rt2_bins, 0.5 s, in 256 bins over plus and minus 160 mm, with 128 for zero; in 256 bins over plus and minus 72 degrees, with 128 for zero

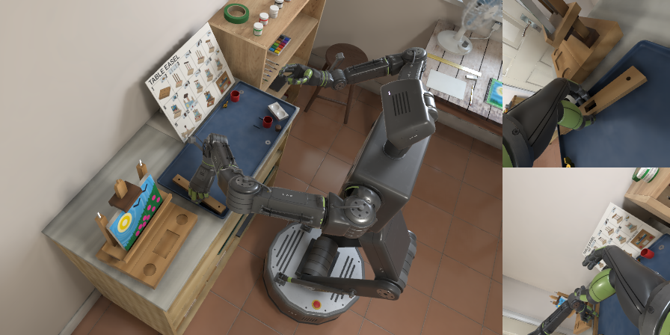R 445 -230 290, 26 94 23, 97 -25 -6, 51, tips 15 14 124, 23 79 125, 6 79 125, -10 40 66, -21 39 60. L 542 234 22, -13 2 -99, -10 -99 -1, 27, tips 15 -28 126, 23 -70 125, 3 -70 126, -10 -40 66, -21 -39 59. Base. Camera 162 795 1276, 18 -51 -84, -88 -47 10

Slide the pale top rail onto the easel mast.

0 128 128 128 128 128 128 121 128 128 128 128 128 128 128 128 128 128 128 128 128 128 128 128 128 146 128 128 128 223 128 128 128 128 128 128 128 128 128 128 128 128 128 128 128 128 128 128
